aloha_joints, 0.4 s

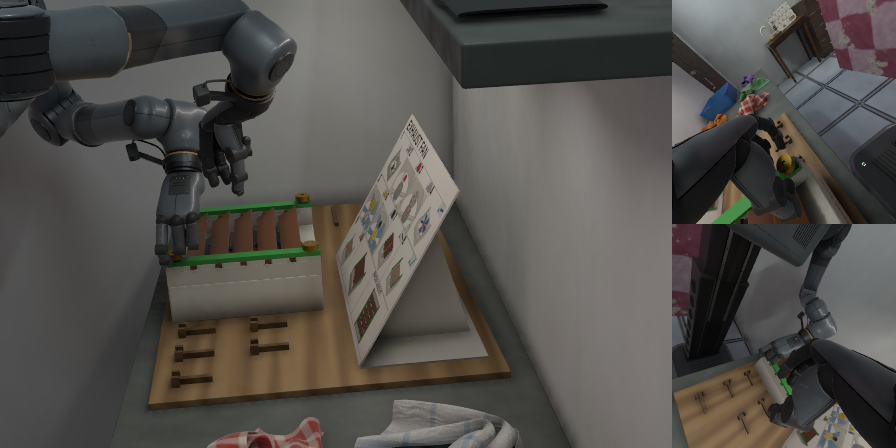R joints 60 79 -60 122 124 -69 -70, 425 -152 304, 1 0 -100, -48 88 0, 38, tips 17 20 124, 26 74 125, 6 74 124, -13 40 67. L joints 1 33 -45 129 47 -74 -38, 322 13 124, 0 0 -100, 6 100 0, 26, tips 18 -17 108, 27 -76 109, 6 -44 74, -13 -41 66. Torso joints 798. Base. Camera 496 -1497 741, 5 93 -36, 100 -8 -5
[0.018, 0.573, -0.784, 2.245, 0.816, -1.294, -0.665, 0.27, 0.018, -0.017, 0.108, 0.027, -0.076, 0.109, 0.006, -0.044, 0.074, -0.013, -0.041, 0.066, 1.053, 1.384, -1.051, 2.135, 2.162, -1.212, -1.225, 0.39, 0.017, 0.020, 0.124, 0.026, 0.074, 0.125, 0.006, 0.074, 0.124, -0.013, 0.040, 0.067, 0.798, 0.000, 0.000, 0.000]

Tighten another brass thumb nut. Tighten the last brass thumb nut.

[0.020, 0.573, -0.782, 2.250, 0.817, -1.298, -0.661, 0.27, 0.018, -0.017, 0.107, 0.027, -0.076, 0.109, 0.006, -0.044, 0.074, -0.013, -0.041, 0.066, 1.053, 1.384, -1.051, 2.135, 2.162, -1.212, -1.225, 0.39, 0.017, 0.020, 0.124, 0.026, 0.074, 0.125, 0.006, 0.074, 0.124, -0.013, 0.040, 0.067, 0.798, 0.000, 0.000, 0.000]
